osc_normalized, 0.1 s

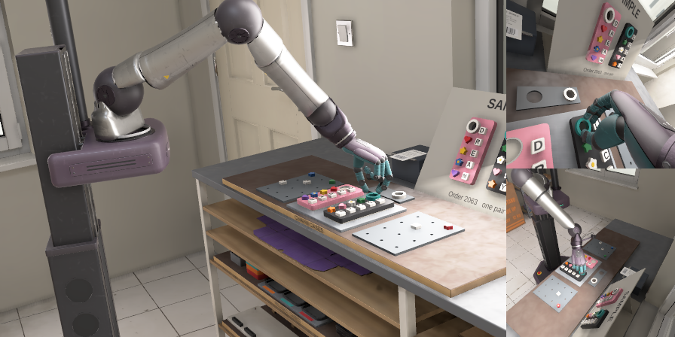R 642 -43 73, 0 0 -100, 93 -38 0, 18, tips 15 30 125, 24 63 126, 6 63 126, -10 40 66, -21 39 60. Base. Camera 145 -1604 639, 12 95 -29, 98 -16 -10

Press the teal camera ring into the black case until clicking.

[0.000, 0.000, 0.000, 0.000, 0.000, 0.000, 0.79, 0.001, 0.021, -0.005, 0.002, -0.017, -0.002, 0.000, -0.021, -0.002, 0.000, 0.000, 0.000, 0.000, 0.000, 0.000, 0.000, 0.000, 0.000]
